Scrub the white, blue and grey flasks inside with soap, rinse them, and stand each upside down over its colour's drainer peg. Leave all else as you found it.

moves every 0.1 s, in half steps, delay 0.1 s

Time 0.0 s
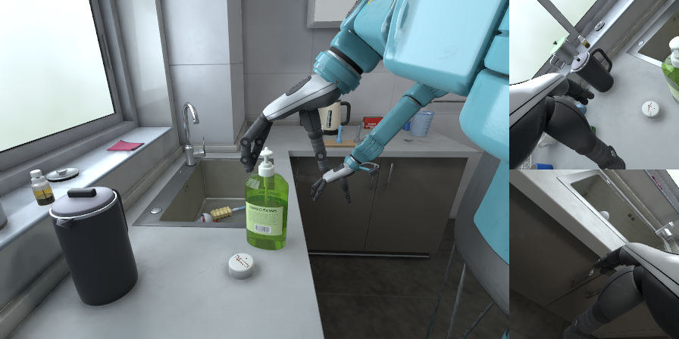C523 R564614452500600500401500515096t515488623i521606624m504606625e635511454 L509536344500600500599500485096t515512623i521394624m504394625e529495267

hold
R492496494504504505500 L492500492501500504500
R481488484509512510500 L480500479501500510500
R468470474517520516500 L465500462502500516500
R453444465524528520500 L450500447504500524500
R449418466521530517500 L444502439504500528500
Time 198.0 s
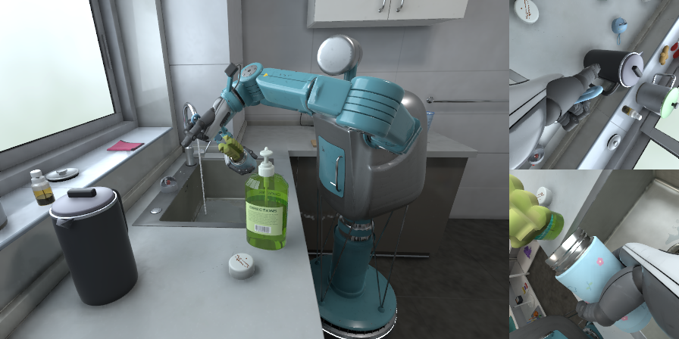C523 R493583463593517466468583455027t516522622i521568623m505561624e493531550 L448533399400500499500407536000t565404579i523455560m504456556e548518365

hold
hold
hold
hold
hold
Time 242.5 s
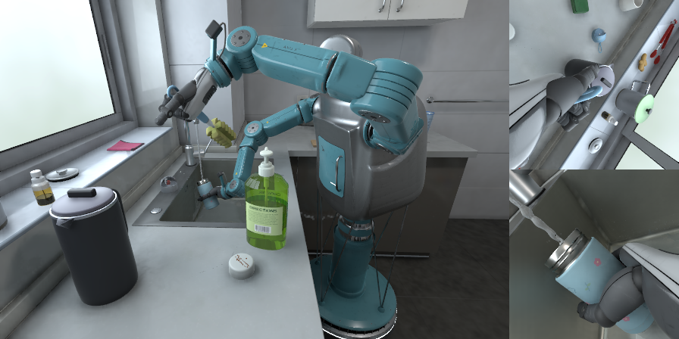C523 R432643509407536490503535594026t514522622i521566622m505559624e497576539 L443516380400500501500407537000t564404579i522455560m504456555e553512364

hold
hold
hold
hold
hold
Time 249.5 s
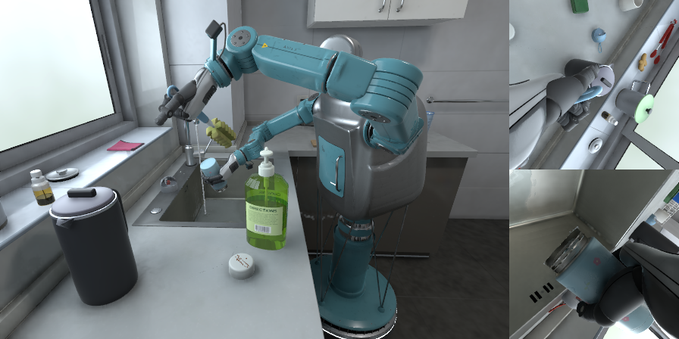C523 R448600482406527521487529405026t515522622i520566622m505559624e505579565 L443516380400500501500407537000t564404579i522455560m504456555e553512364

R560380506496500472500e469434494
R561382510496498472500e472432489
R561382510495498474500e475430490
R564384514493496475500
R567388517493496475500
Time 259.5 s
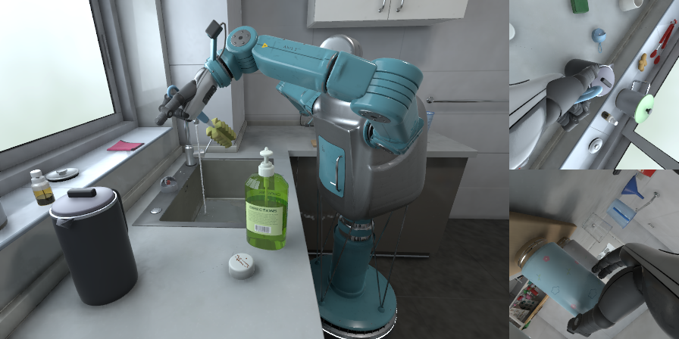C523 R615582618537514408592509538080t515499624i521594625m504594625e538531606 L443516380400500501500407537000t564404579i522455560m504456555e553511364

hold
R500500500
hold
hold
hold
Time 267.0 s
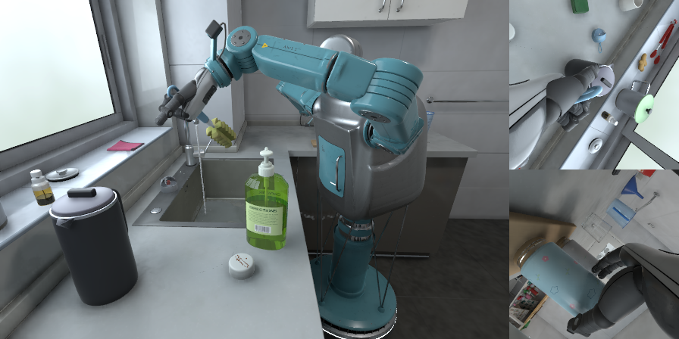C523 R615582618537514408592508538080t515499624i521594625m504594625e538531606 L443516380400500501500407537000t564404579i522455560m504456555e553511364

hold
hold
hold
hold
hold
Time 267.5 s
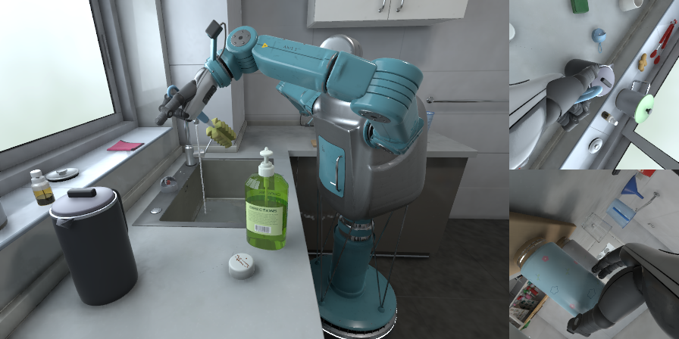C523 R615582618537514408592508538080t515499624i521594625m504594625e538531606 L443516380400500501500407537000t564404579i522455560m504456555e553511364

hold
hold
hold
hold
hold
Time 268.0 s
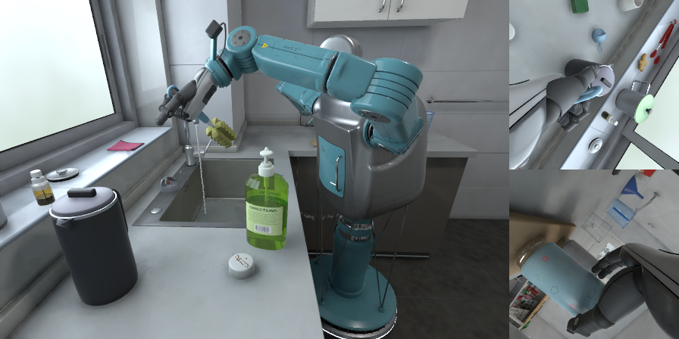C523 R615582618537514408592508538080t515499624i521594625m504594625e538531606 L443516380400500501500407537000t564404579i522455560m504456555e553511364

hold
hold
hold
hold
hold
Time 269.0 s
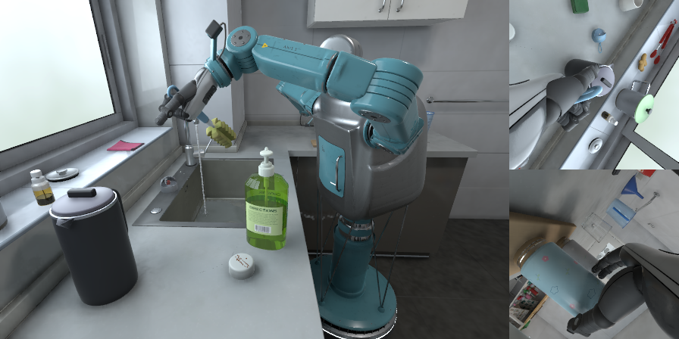C523 R615582618537514408592508538080t515499624i521594625m504594625e538531606 L443516380400500501500407537000t564404579i522455560m504456555e553511364

hold
hold
hold
hold
hold
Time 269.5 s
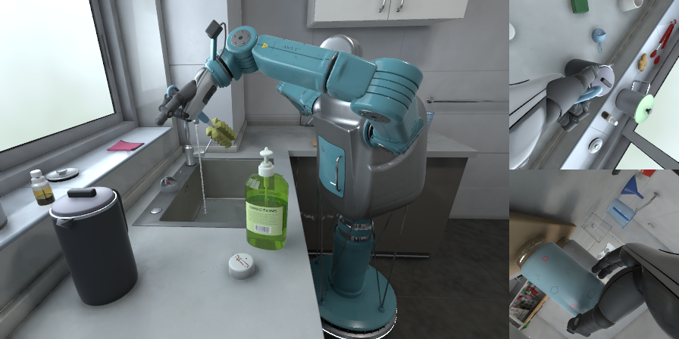C523 R615582618537514408592508538080t515499624i521594625m504594625e538531606 L443516380400500501500407537000t564404579i522455560m504456555e553511364

hold
hold
hold
hold
hold
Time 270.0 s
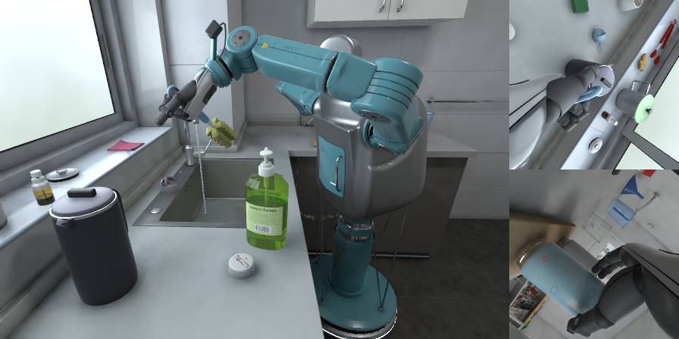C523 R615582618537514408592508538080t515499624i521594625m504594625e538531606 L443516380400500501500407537000t564404579i522455560m504456555e553511364

hold
hold
hold
hold
hold
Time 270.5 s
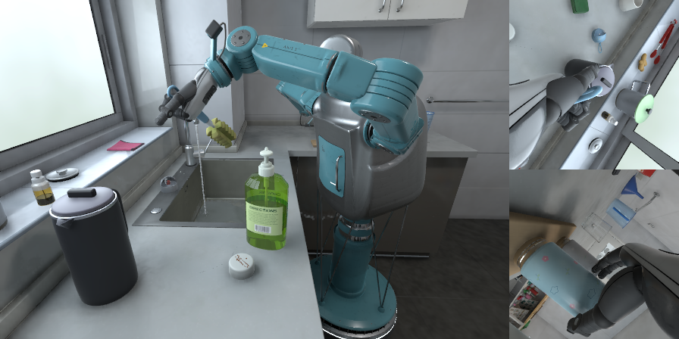C523 R615582618537514408592508538080t515499624i521594625m504594625e538531606 L443516380400500501500407537000t564404579i522455560m504456555e553511364

hold
hold
hold
hold
hold
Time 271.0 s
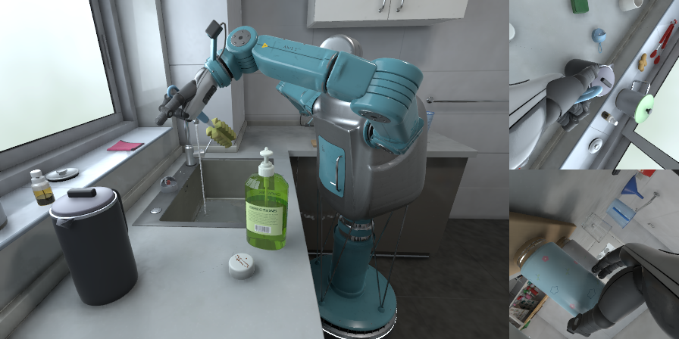C523 R615582618537514408592508538080t515499624i521594625m504594625e538531606 L443516380400500501500407537000t564404579i522455560m504456555e553511364

hold
hold
R499476504t500496500i500504500m500504500
R498450507t500492500i500506501m500508500
R496428509i500506500
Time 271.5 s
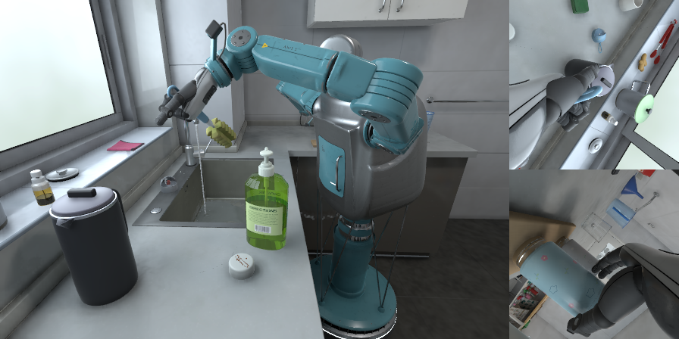C523 R615580618537514408592508538081t515499624i521595625m504595625e537530605 L443516380400500501500407537000t564404579i522455560m504456555e553511364

R496416507498500499500i500504500m500505500
R494408493492504492500
R491404474486508485500
R490400455481516482500
R492398440481524482500
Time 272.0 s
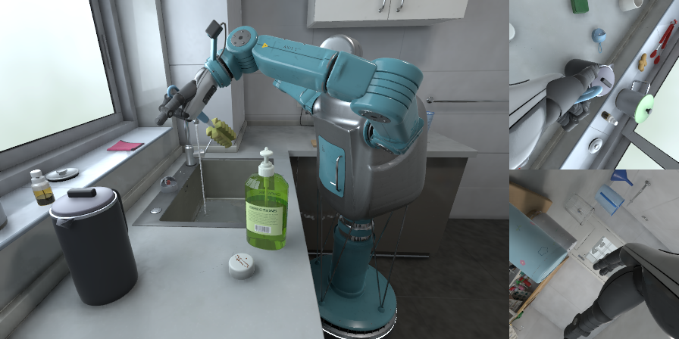C523 R613557617535508407593505535096t515491624i521602625m504603625e532523601 L443516380400500501500407537000t564404579i522455560m504456555e553511364

R492400432483532484500
R491400430486536485500
R490400426490540486500
R489402422494544487500
R488404418499546490500e514492505
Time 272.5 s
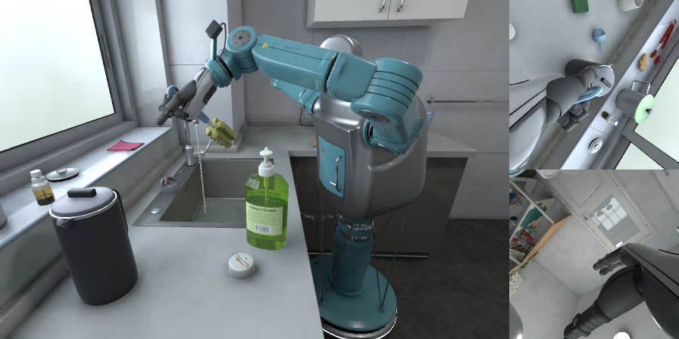C523 R610530599506492401600495507096t515491624i521602625m504603625e530520599 L443516380400500501500407537000t564404579i522455560m504456555e553511364

R485406417504548491500e521490507
R479410415510548491500
R471416410516548489500
R462424407520546488500
R453434403523544487500
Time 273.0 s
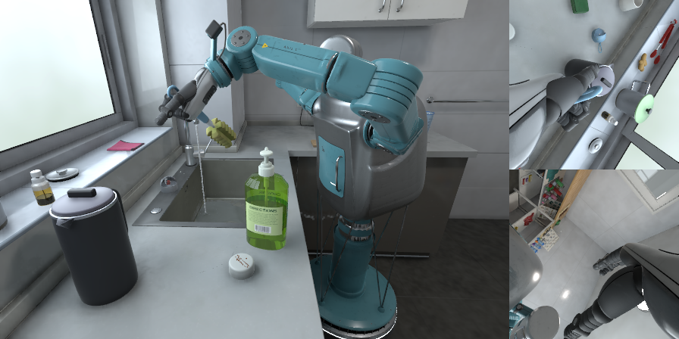C523 R604508578467498406594489467096t515491624i521602625m504603625e535518601 L443516380400500501500407537000t564404579i522455560m504456555e553512364

R439448400529540486500
R427462402533536483500
R416478405532530481500
R407492411532524479500
R402502417531518477500
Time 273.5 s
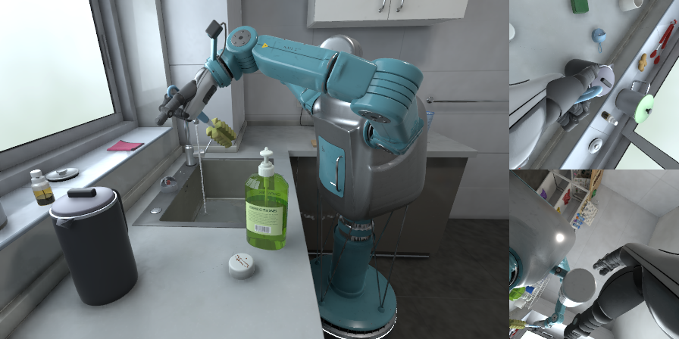C523 R584495551435530430571492430096t515491624i521602625m504603625e535512597 L443516380400500501500407537000t564404579i522455560m504456555e553512364

R399510420531514477500
R398520424529510477500
R395526429527506478500e439526465
R396532431525504479500e439536467
R397538433525502477500
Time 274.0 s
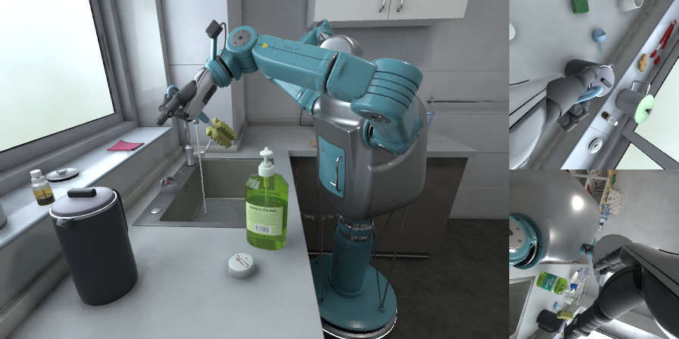C523 R557499531437560451561500421096t515491624i521602625m504603625e520513588 L443516380400500501500407537000t564404579i522455560m504456555e553511364

R398546433523500477500
R401552434521498480500
R405558435519494480500
R410564436519494480500
R416574436518492481500
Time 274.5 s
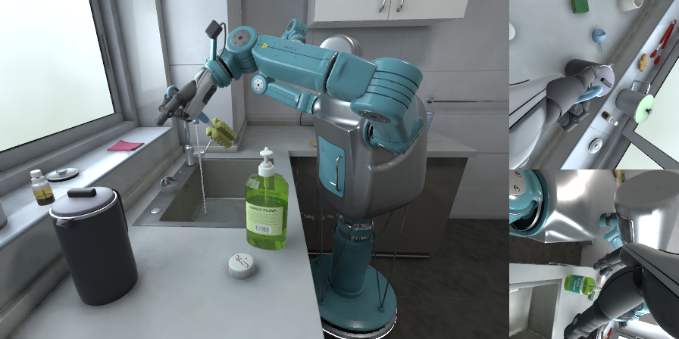C523 R531513514451580466563506422096t515491624i521602625m504603625e505526577 L443516380400500501500407537000t564404579i522455560m504456555e553511364

R423582438516490483500
R429590445517488485500
R436596447515486486500
R443602449513484486500e490568480
R446606453513482488500e498554492
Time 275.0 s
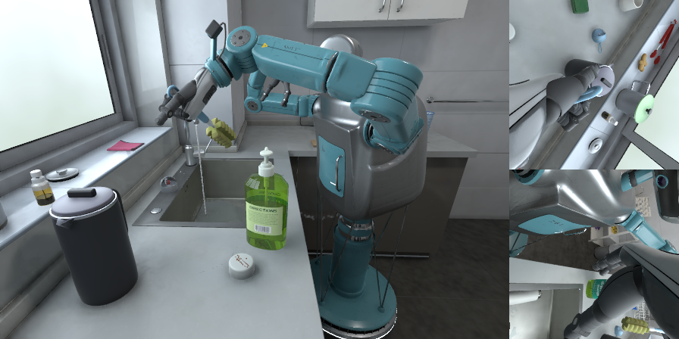C523 R512536499468592477572508431096t515491624i521602625m504603625e496544566 L443516380400500501500407537000t564404579i522455560m504456555e553511364

R449608458511482489500e501554487
R452610459509482489500
R456614460509482489500
R457616464510482491500
R460616467508480492500
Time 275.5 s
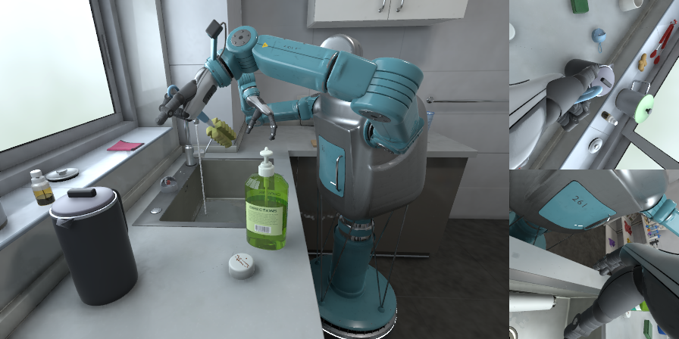C523 R499566489482597484583506445096t515491624i521602625m504603625e496560561 L443516380400500501500407537000t564404579i522455560m504456555e553511364

R462618469506480492500
R463620473506478492500e504538470
R466620474507478494500e500520471
R468620476507476494500e500522463
R473620478507474494500e503530449
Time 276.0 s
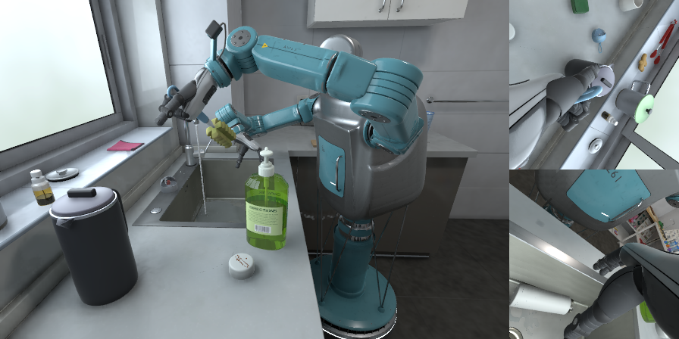C523 R490598481493599488593502463096t515491624i521602625m504603625e497572552 L443516380400500501500407537000t564404579i522455560m504456555e553511364

R480624481507472494500e506532440
R485624483507472494500
R494618485508470492500
R501610487511470493500e507510419
R502588491509474495500e506502430
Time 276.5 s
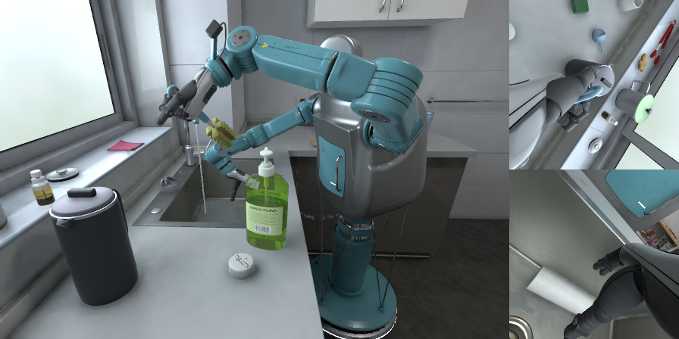C523 R485630477504600494599496488096t515491624i521602625m504603625e499579535 L443516380400500501500407537000t564404579i522455560m504456555e553511364

R501560496506482498500e510502445
R501530498504490499500e508504469
Re503500489
hold
R500500500
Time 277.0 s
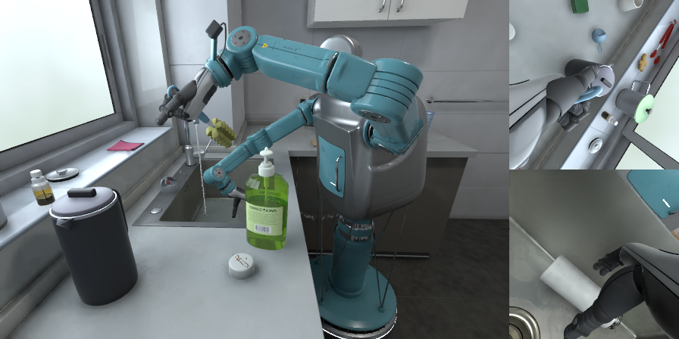C523 R486644476507600501600493502096t515491624i521602625m504603625e500580523 L443516380400500501500407537000t564404579i522455560m504456555e553512364

hold
hold
hold
hold
hold
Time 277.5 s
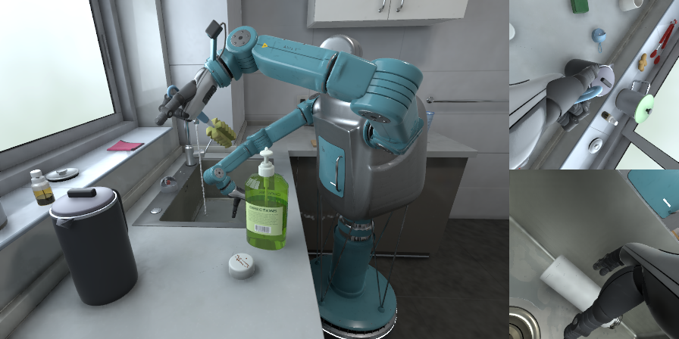C523 R486644476507600501600493502096t515491624i521602625m504603625e500580523 L443516380400500501500407537000t564404579i522455560m504456555e553512364

hold
hold
hold
hold
hold
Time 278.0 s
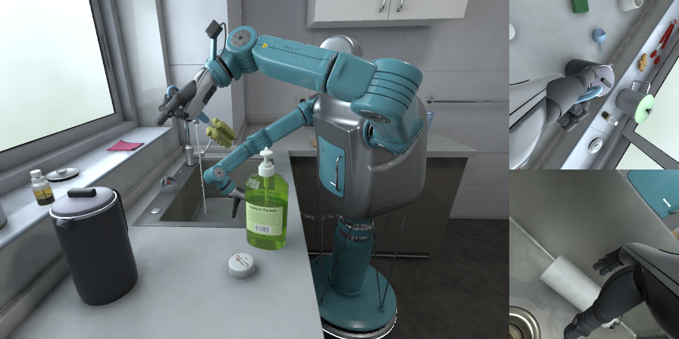C523 R486644476507600501600493502096t515491624i521602625m504603625e500580523 L443516380400500501500407537000t564404579i522455560m504456555e553512364

hold
hold
hold
hold
hold
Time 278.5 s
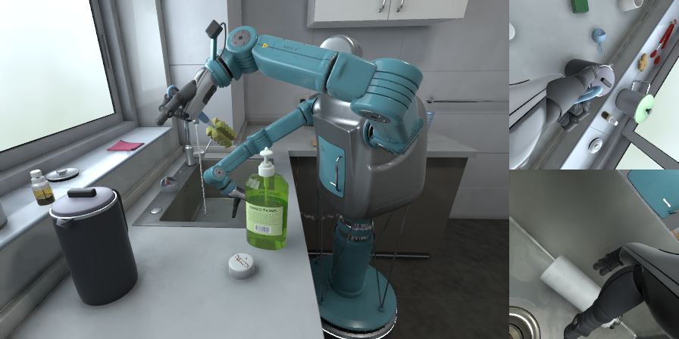C523 R486644476507600501600493502096t515491624i521602625m504603625e500580523 L443516380400500501500407537000t564404579i522455560m504456555e553512364

hold
hold
hold
hold
hold
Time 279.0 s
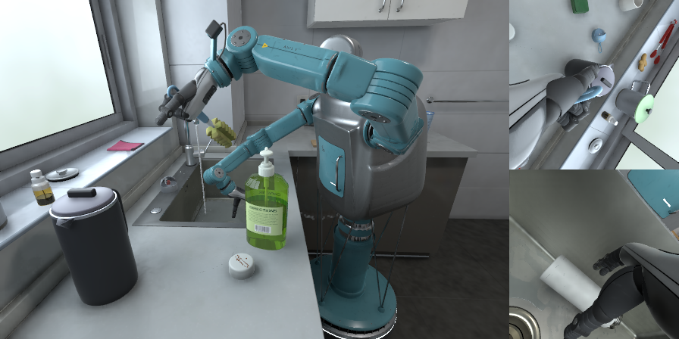C523 R486644476507600501600493502096t515491624i521602625m504603625e500580523 L443516380400500501500407537000t564404579i522455560m504456555e553512364

hold
hold
hold
hold
hold
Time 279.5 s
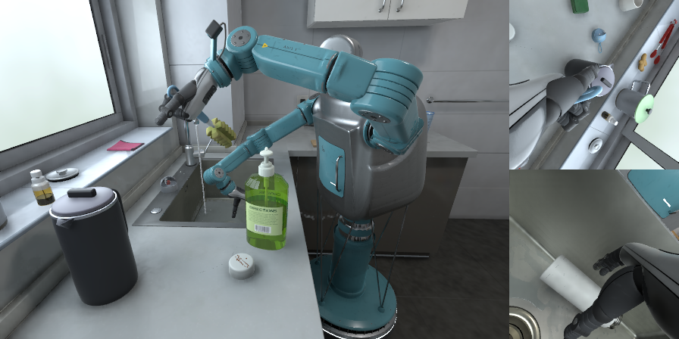C523 R486644476507600501600493502096t515491624i521602625m504603625e500580523 L443516380400500501500407537000t564404579i522455560m504456555e553512364

hold
hold
hold
hold
hold
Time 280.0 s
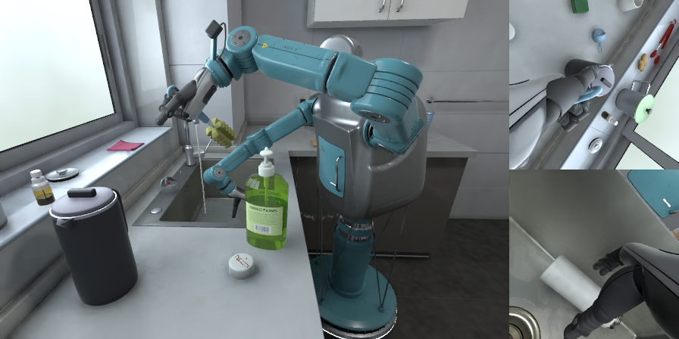C523 R486644476507600501600493502096t515491624i521602625m504603625e500580523 L443516380400500501500407537000t564404579i522455560m504456555e553512364

hold
hold
hold
hold
hold
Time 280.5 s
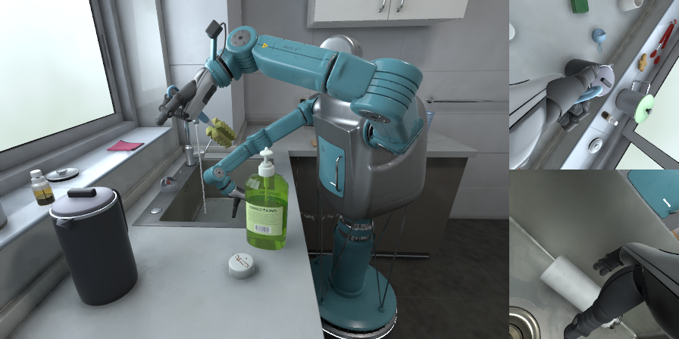C523 R486644476507600501600493502096t515491624i521602625m504603625e500580523 L443516380400500501500407537000t564404579i522455560m504456555e553512364

hold
hold
hold
hold
hold
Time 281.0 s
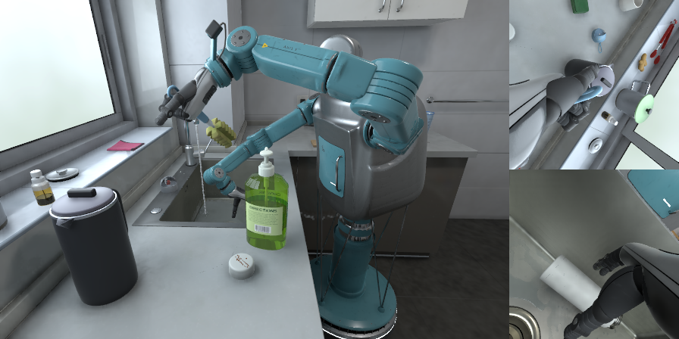C523 R486644476507600501600493502096t515491624i521602625m504603625e500580523 L443516380400500501500407537000t564404579i522455560m504456555e553512364

hold
hold
hold
hold
hold
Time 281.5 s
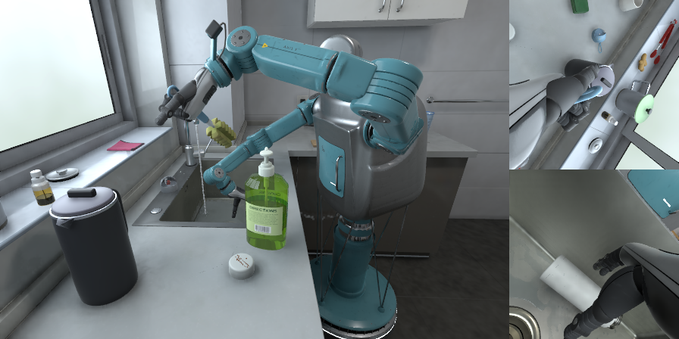C523 R486644476507600501600493502096t515491624i521602625m504603625e500580523 L443516380400500501500407537000t564404579i522455560m504456555e553512364

hold
hold
hold
hold
hold
